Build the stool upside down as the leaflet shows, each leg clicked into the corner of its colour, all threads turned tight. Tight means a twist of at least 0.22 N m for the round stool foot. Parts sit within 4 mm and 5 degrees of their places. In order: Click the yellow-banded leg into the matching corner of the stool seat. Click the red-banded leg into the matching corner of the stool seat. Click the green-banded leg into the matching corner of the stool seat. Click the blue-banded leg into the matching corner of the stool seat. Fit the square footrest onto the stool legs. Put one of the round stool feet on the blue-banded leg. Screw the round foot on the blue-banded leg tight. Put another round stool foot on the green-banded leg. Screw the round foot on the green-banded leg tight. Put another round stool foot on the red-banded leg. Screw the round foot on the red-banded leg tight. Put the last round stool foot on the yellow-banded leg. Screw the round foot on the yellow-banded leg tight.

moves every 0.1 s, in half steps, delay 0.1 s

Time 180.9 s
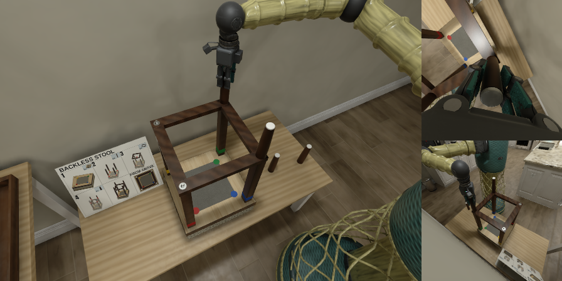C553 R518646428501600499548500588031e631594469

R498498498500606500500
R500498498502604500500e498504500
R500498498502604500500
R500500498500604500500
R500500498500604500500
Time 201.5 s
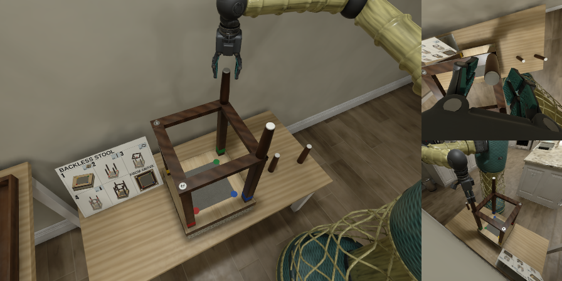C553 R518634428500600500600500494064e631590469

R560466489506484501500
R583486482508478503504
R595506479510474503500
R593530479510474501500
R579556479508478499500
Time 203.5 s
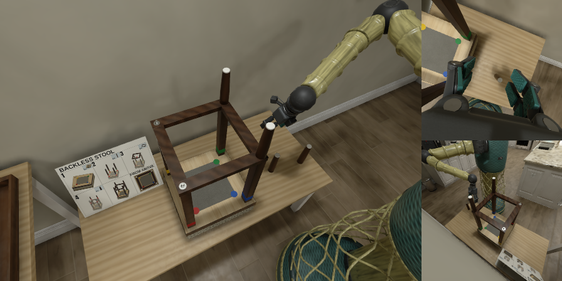C553 R574699415479594529586503551074e672607474

R545590493519482512500
R545590493517482512500
R545590493517484512500
R547590494518484514500
R545590493518482514500e442536495
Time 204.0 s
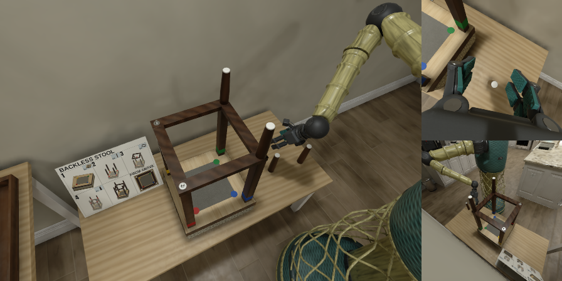C553 R587724414463585539576503565074e667610474

R543586495517482512500
R543584495517484510500
R533566494513488510500
R521542494509492507500
R515528496506494503500
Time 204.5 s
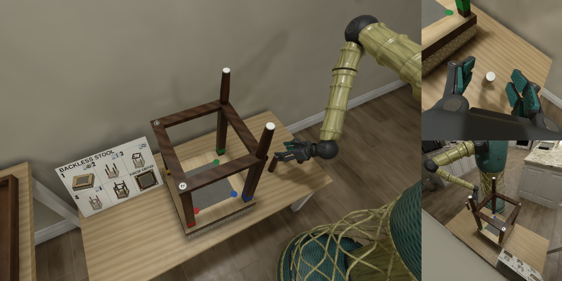C553 R597745413448573544565500576074e651621472

R506512499
hold
hold
R493520505
R487542510
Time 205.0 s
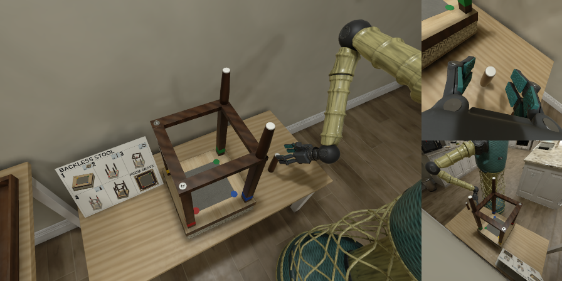C553 R600749413446571545563499577074e647624471

R482554514
R480556516
R482554514
R484550512
R487542510
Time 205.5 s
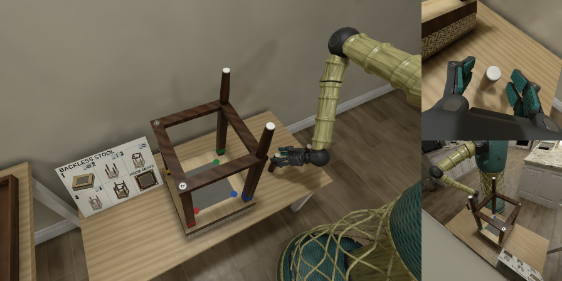C553 R595763416446571545563499577074e637631468

R489534509
R494518503
hold
R500498500
R500498500500500500460
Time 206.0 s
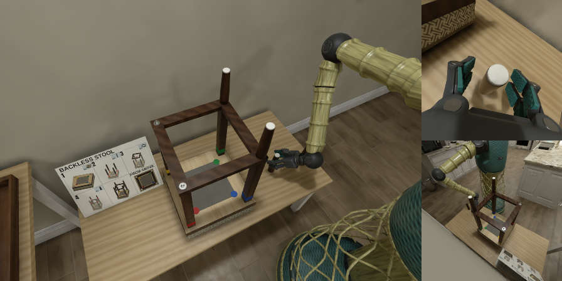C553 R593771418446571545563499577074e633634466

R500500500500500500460
R500500500500500500460
R500498498500500500460
R500498498500500500466
hold
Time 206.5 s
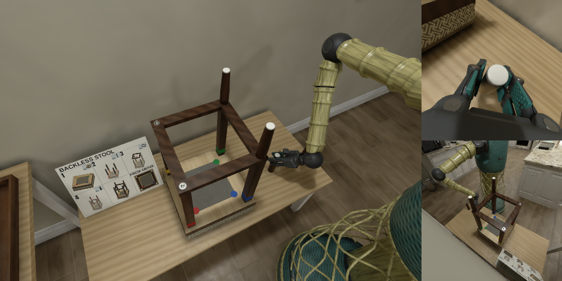C553 R593771418446572545563499577033e633634466

hold
hold
R500474498
R498450498
R495436495500496500500
R487430488500490500500
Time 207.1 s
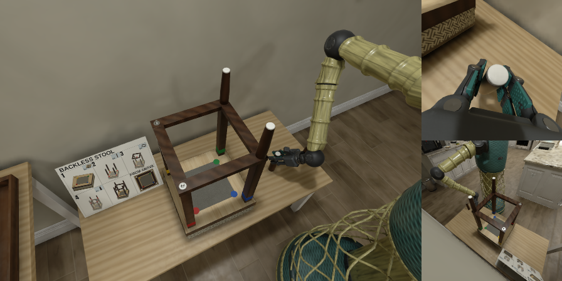C553 R593766418447572545564499577032e636631468

R474426479500480500500e558454519
R463424469500470498500e563456516
R460426465500464498500
R456424462500462500500
R454424462500462500500
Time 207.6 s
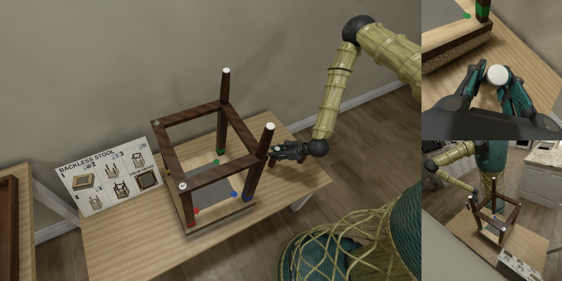C553 R585746412440573533546499589032e651619472

R454426462500462500500
R454424462500462498500
R456420464500462498500
R456412466500462500500
R456408468500464500500
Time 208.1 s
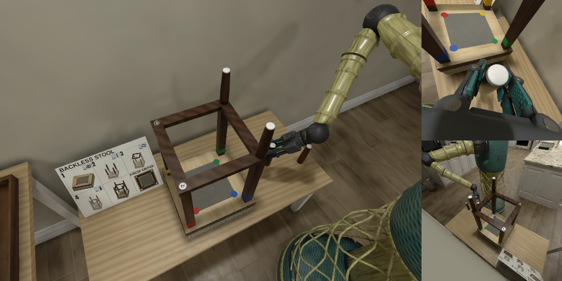C553 R573725402433574510513498599032e668611474

R459404471498466500500
R461402475498468500500
R462398481500470500500
R464396483500472500500
R469398486500476500500
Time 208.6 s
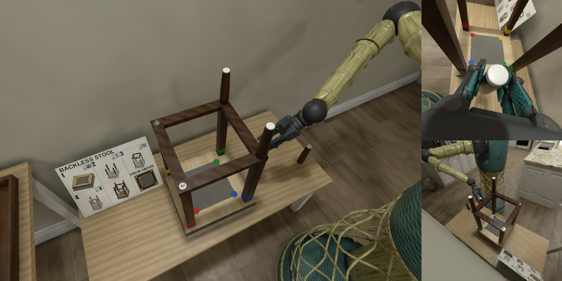C553 R563702395434574490484499599032e684608473

R471398490500478500500
R472396495500480500500
R474394497500482500500e506488501
R476394497500482500500
R476396497498482500500
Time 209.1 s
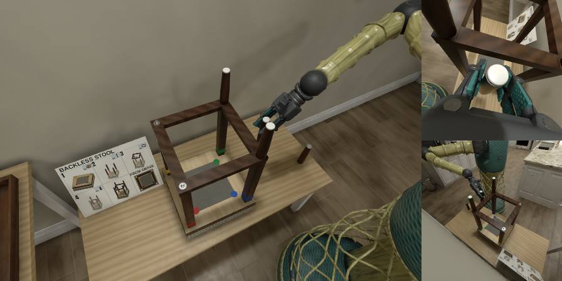C553 R554671393438574476462499593032e689606472

R476394497498484500500
R474396497500484500500
R469396490500480502500
R462400483498478502500
R453408474498476500500
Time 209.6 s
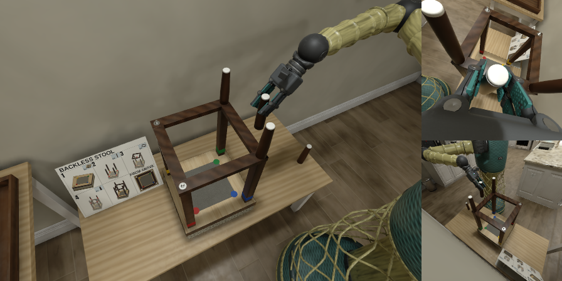C553 R547643392443574465447499585032e684605473

R442420463500472500500
R432438449500470502500
R427458437498468502500
R424478428498468502500
R422496426498470502500e377482485
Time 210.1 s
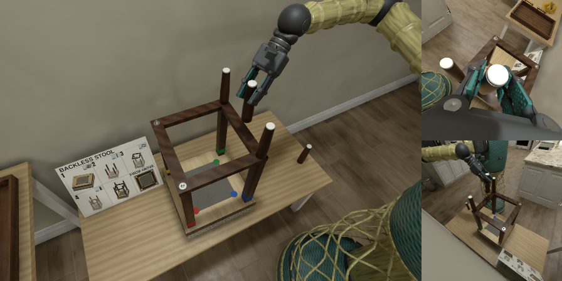C553 R531624381454574450427500568032e657599474

R425512424498472502500e380494479
R427522425498474502500
R427528425498474502500
R429528425500474502500
R431528423500474500500
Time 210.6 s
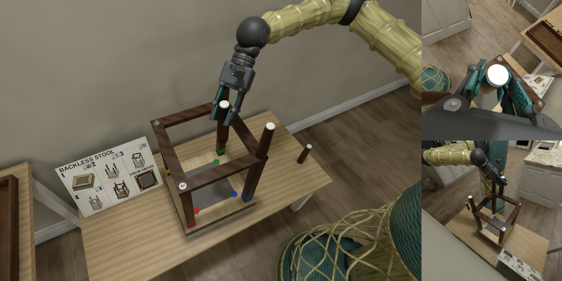C553 R512626363468572439412501548032e625596468

R431528425500474500500
R428530427498474502500
R430528427498476502500
R438524434500478502500e408524442
R449522443500482502500e426522449
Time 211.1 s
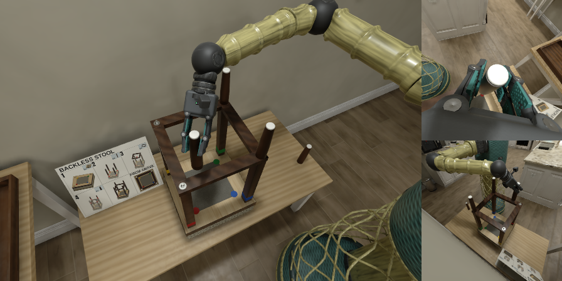C553 R491635341486571431402501521032e594598454

R463516457500486502500
R475508473500492502500
R488504486500496500500
hold
hold
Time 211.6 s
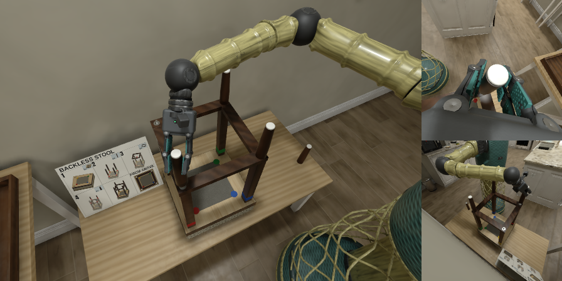C553 R481639331494571430400501510032e581602444

hold
hold
hold
R502502498
R504506499500500498500
R504510499
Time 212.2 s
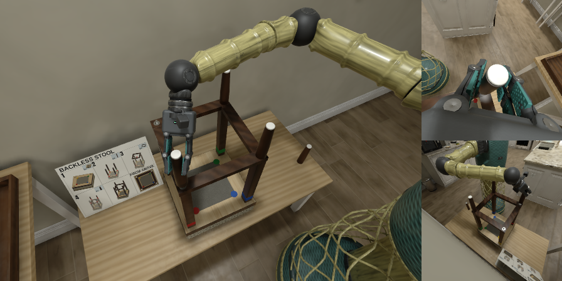C553 R482639331494571430400501510032e581602444

R504510499
R502512498
R500510498
R500510498
R500510498
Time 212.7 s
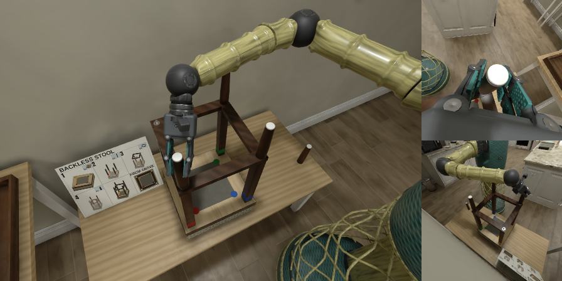C553 R482642331494571430400502510032e581603444

R500516498
R500500498
hold
hold
hold
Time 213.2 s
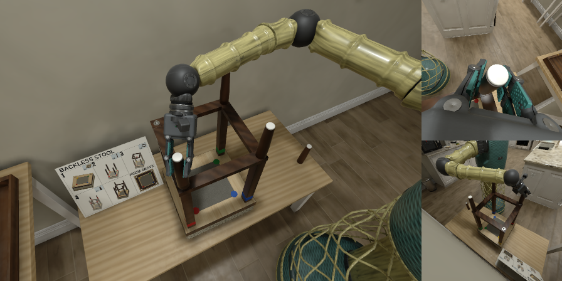C553 R482642331495571430400502510032e581603444

hold
hold
R502502500
R502506498
R502510498
R500514498
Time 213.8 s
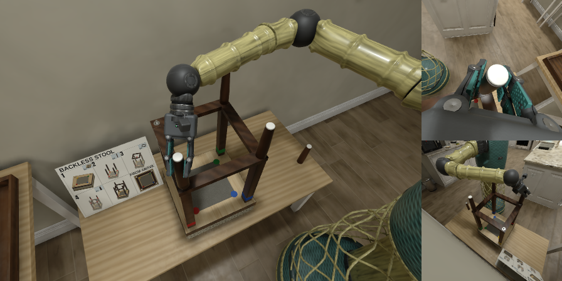C553 R482642331494571430400501510032e581603444

R498500498500500500500
R500500498500500498500
hold
hold
hold
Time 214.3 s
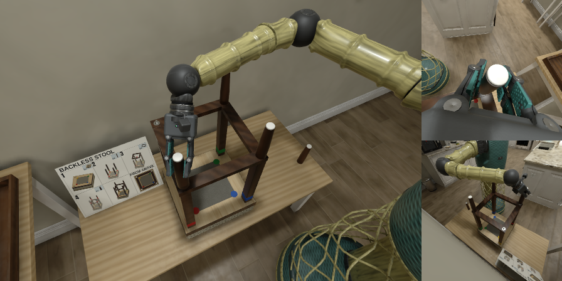C553 R482642331494571430400501510032e581603444

hold
hold
R500502500500498498500
hold
hold
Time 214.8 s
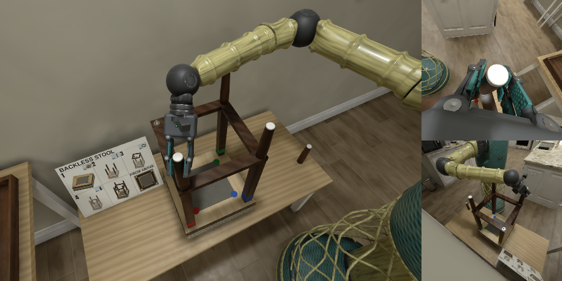C553 R482642331495571430400501509032e581603444

R500504498
hold
R502504500
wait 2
R500502496
hold
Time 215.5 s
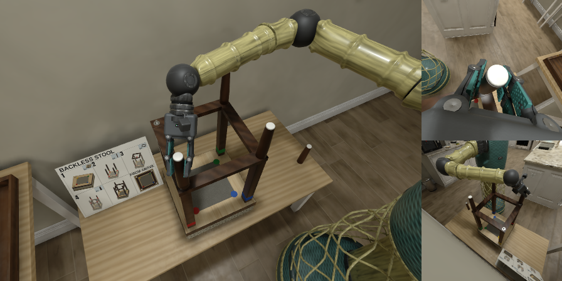C553 R482642331495571430400501509032e581603444

R500504496
R499504496
R498504498
R498504500
R498504502
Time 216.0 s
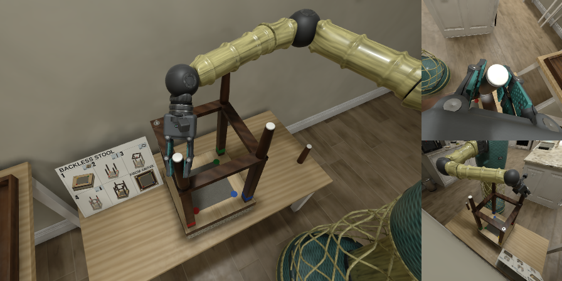C553 R482642330495571430400502509032e581603444

hold
R500502502
R502504502
hold
R504502500502500500500
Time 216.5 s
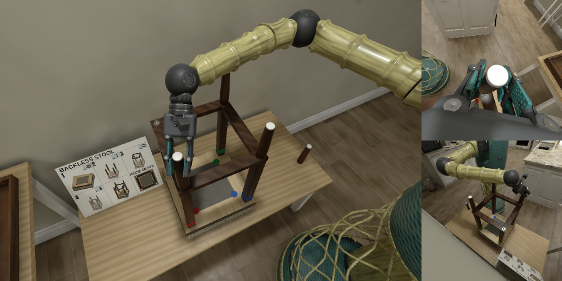C553 R482642331495571429400502509032e581603444

R504504499
R502504496
R503504494
R505502493
R503504494
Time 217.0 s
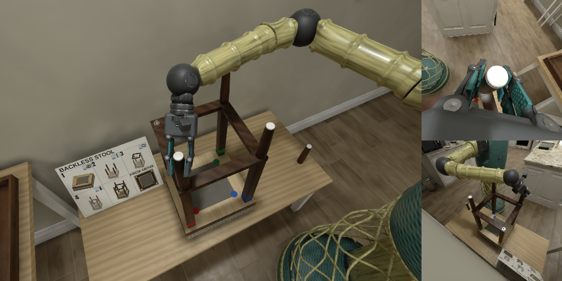C553 R483642331494571430400501509032e581603444

R500504496
R499504496
R497504496
R497504496
R496504498
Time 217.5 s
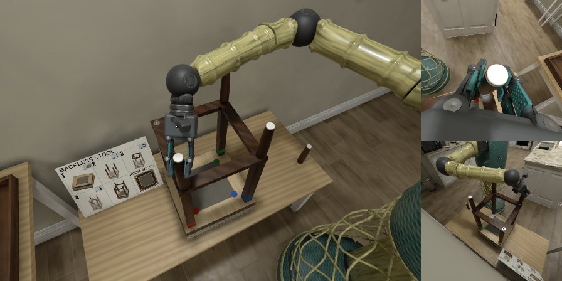C553 R483642330495571430400502509032e581603444

R494504497
R494504499
R496504501
R496504501
R496504503
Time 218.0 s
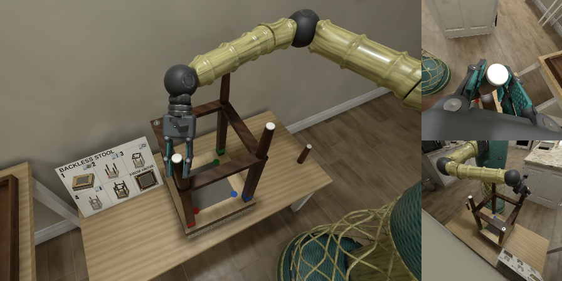C553 R482642330496571430400503509032e580603443

hold
R498502504
hold
R500504502
R502504500
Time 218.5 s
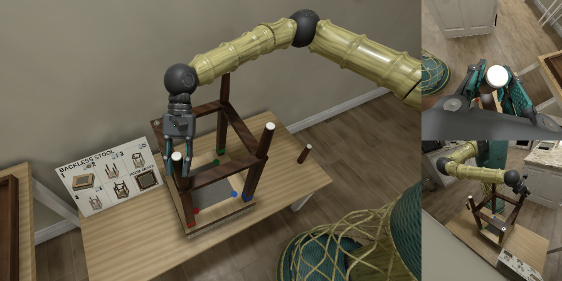C553 R482642331496571430400503509032e581603443

R502504500
R502502500
R504504500
R506504499
hold
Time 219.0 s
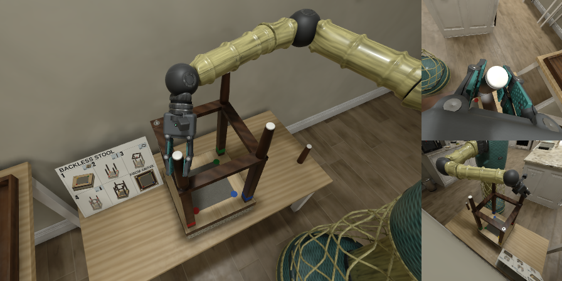C553 R482642331495571430400501509032e581603444

R506502497
R507504495
R507504495
R507504495
R503504494
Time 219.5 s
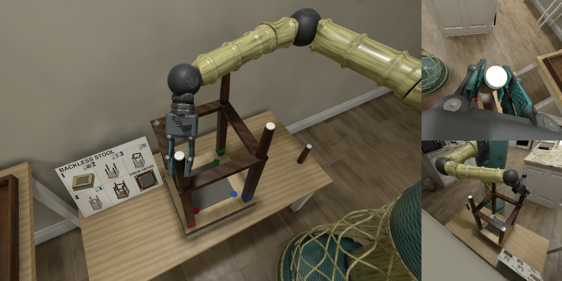C553 R483642331494571430400500509032e582603445

R501504494
R499504494
hold
R500504496
R500504496
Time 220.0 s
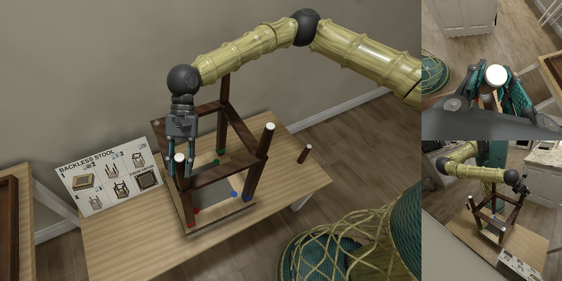C553 R483642330495571430400502509032e581603444

R499504496
R497504494
hold
hold
R496504498
R494504499
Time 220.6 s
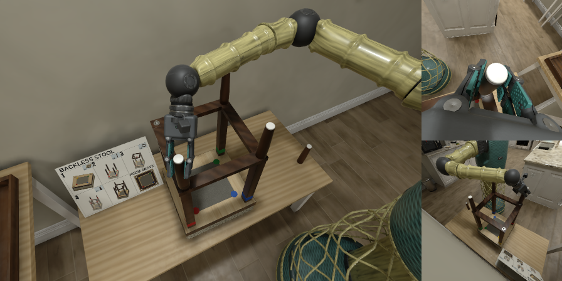C553 R483642330495571430400502509032e581602443

hold
R496504500
R494504499
hold
R496504501
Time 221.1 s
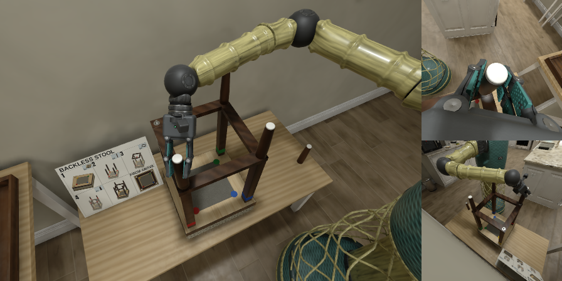C553 R482642330496571430400503509032e580603443

hold
R498502502
R498504504
hold
R498504502
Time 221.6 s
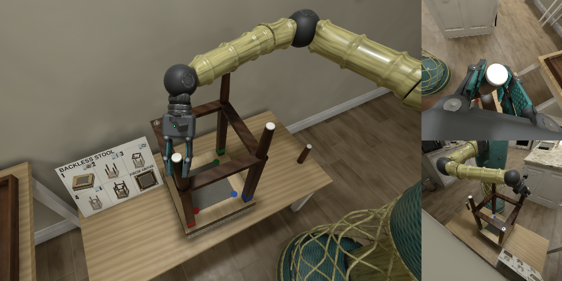C553 R482642331496571430400503509032e580603443

R500502502
hold
R500504500
R502504500
hold
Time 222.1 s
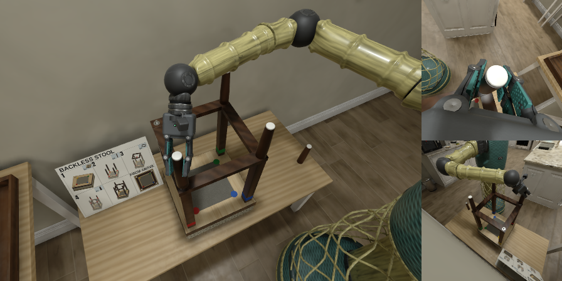C553 R482642331495571430400502509032e581603444

R504504500
R504504500
R504504500
R506504497
hold
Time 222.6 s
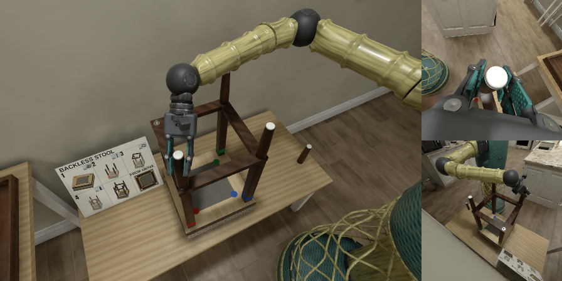C553 R482642332494571430400501509032e582603444

R507504495
R507504493
hold
R503504494
R501504494
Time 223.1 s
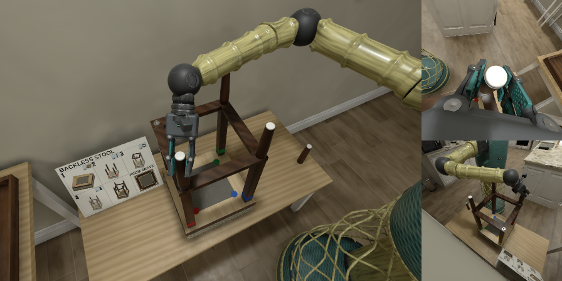C553 R483642331494571430400501509032e582602445

R499504494
R499504496
R496504498
hold
R497504496
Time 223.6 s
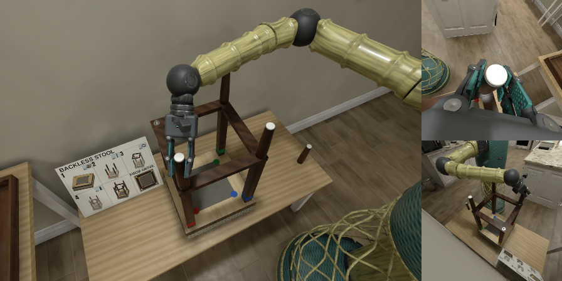C553 R483642330495571430400502509032e581602444

R496504498
R494504499
R496504501
R498504502500502502500
R500502500500506502500
